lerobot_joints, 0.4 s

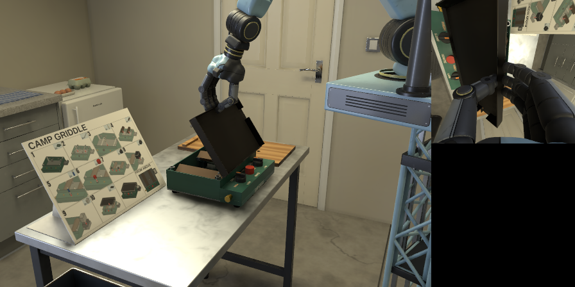R joints -42 24 -5 131 -46 7 64, 533 326 284, 35 11 -93, 88 31 36, 2, tips 0 -18 177, 30 7 177, 0 7 177, -30 7 176. Torso joints 701. Base. Camera -452 1228 611, 70 -64 -33, -68 -74 -1
{"j1.pos": -42.4, "j2.pos": 23.8, "j3.pos": -5.0, "j4.pos": 130.9, "j5.pos": -45.8, "j6.pos": 7.3, "j7.pos": 63.5, "grip.pos": 1, "thumb_x.pos": 0.0, "thumb_y.pos": -17.7, "thumb_z.pos": 176.9, "index_x.pos": 30.3, "index_y.pos": 6.9, "index_z.pos": 177.1, "middle_x.pos": 0.0, "middle_y.pos": 7.1, "middle_z.pos": 176.7, "ring_x.pos": -30.3, "ring_y.pos": 6.8, "ring_z.pos": 175.8, "t1.pos": 701.1, "forward.pos": 0.0, "left.pos": 0.0, "turn_left.pos": 0.0}

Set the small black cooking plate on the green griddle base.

{"j1.pos": -40.0, "j2.pos": 24.4, "j3.pos": -2.1, "j4.pos": 130.4, "j5.pos": -44.7, "j6.pos": 8.8, "j7.pos": 62.3, "grip.pos": 0, "thumb_x.pos": 0.0, "thumb_y.pos": 18.1, "thumb_z.pos": 155.9, "index_x.pos": 30.3, "index_y.pos": -9.9, "index_z.pos": 168.9, "middle_x.pos": 0.0, "middle_y.pos": -7.8, "middle_z.pos": 169.9, "ring_x.pos": -30.3, "ring_y.pos": -8.2, "ring_z.pos": 168.8, "t1.pos": 701.7, "forward.pos": -0.1, "left.pos": 0.0, "turn_left.pos": 0.0}
